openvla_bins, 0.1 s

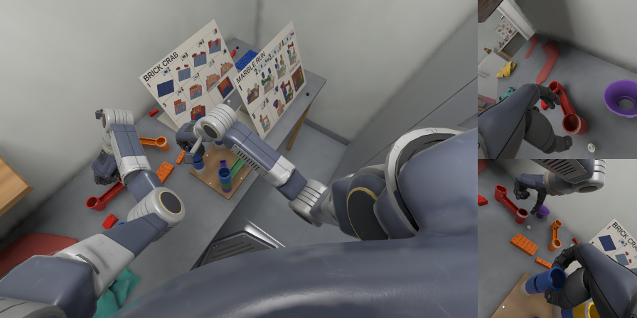R -152 -31 693, 0 44 90, -88 -43 21, 36, tips 15 18 124, 23 70 126, 7 69 125, -10 43 56, -22 42 51. L -428 48 733, 0 45 89, 73 -61 30, 60, tips 15 -9 125, 24 -84 126, 6 -84 125, -10 -40 66, -21 -39 59. Base. Camera 785, 0 -44 -90

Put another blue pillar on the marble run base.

128 128 128 128 128 128 56 128 128 128 128 128 128 128 128 128 128 128 128 128 128 128 128 129 130 128 127 126 160 128 128 128 128 128 128 128 128 128 128 128 128 128 128 128 128 128 128
